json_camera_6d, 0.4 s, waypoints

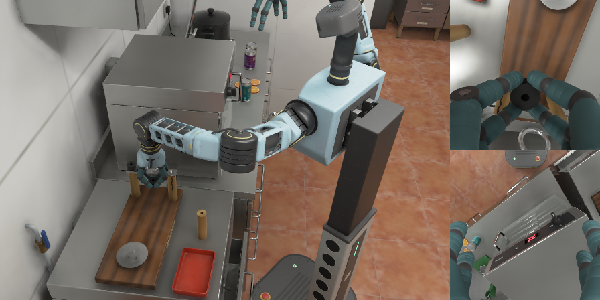R 149 -439 1456, -1 77 64, -67 46 -58, 112, tips 19 -66 131, 19 66 131, -19 66 131, -19 -66 131. L -227 97 1367, -5 76 65, -100 1 -9, 3, tips 19 10 131, 19 -10 130, -19 -10 130, -19 11 130. Base. Camera 1178, 1 -77 -64
{"right": {"position": [0.149, -0.439, 1.456], "rotation": [0.739, 0.436, -0.514, -0.674, 0.463, -0.577], "gripper": 0.112, "thumb": [0.019, -0.066, 0.131], "index": [0.019, 0.066, 0.131], "middle": [-0.019, 0.066, 0.131], "ring": [-0.019, -0.066, 0.131]}, "left": {"position": [-0.227, 0.097, 1.367], "rotation": [0.072, 0.652, -0.755, -0.996, 0.008, -0.088], "gripper": 0.003, "thumb": [0.019, 0.010, 0.131], "index": [0.019, -0.010, 0.130], "middle": [-0.019, -0.010, 0.130], "ring": [-0.019, 0.011, 0.130]}, "base": [0.000, 0.000, 0.000]}

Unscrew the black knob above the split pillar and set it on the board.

{"right": {"position": [0.149, -0.440, 1.456], "rotation": [0.739, 0.436, -0.513, -0.674, 0.463, -0.576], "gripper": 0.112, "thumb": [0.019, -0.066, 0.131], "index": [0.019, 0.066, 0.131], "middle": [-0.019, 0.066, 0.131], "ring": [-0.019, -0.066, 0.131]}, "left": {"position": [-0.268, 0.196, 1.371], "rotation": [-0.666, 0.459, -0.588, -0.745, -0.447, 0.496], "gripper": 0.000, "thumb": [0.018, 0.003, 0.128], "index": [0.020, 0.001, 0.126], "middle": [-0.018, 0.003, 0.124], "ring": [-0.018, 0.001, 0.126]}, "base": [0.000, 0.000, 0.000]}
